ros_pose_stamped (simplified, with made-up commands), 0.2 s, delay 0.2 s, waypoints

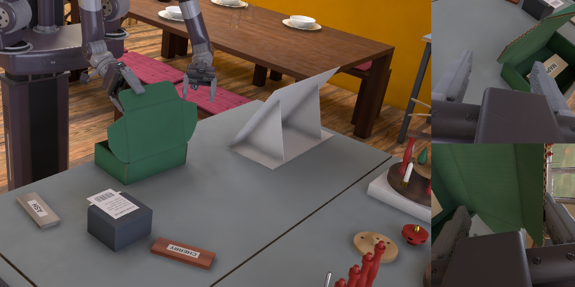R 485 -31 216, 90 1 -44, 44 0 90, 93. L 515 208 197, 65 -66 -38, -71 -70 1, 77. Base. Camera 1636 -945 845, -59 67 -45, 70 70 12
right_pose: {position: {x: 0.4855, y: -0.0313, z: 0.2156}, orientation: {x: 0.598, y: 0.602, z: 0.375, w: 0.373}}
right_gripper: {position: 0.0929}
left_pose: {position: {x: 0.5152, y: 0.2079, z: 0.1971}, orientation: {x: 0.766, y: -0.318, z: 0.514, w: 0.219}}
left_gripper: {position: 0.0771}
base: {forward: 0.0000, left: 0.0000, turn_left: 0.000}

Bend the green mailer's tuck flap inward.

right_pose: {position: {x: 0.4912, y: -0.0313, z: 0.1776}, orientation: {x: 0.605, y: 0.607, z: 0.363, w: 0.365}}
right_gripper: {position: 0.0914}
left_pose: {position: {x: 0.5177, y: 0.2080, z: 0.1958}, orientation: {x: 0.767, y: -0.318, z: 0.513, w: 0.219}}
base: {forward: -0.0006, left: -0.0003, turn_left: 0.000}
